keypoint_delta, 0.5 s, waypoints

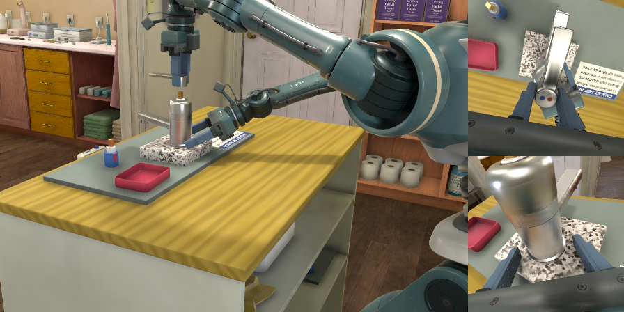R -108 386 1260, -88 43 -17, -19 0 98, 81. L -125 231 1253, 0 100 0, 41 0 91, 32. Base. Camera 442, 1 32 95, 100 -3 0

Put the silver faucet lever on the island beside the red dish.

R500509499503506499502505499 L510498430495500475541500531 B500500500
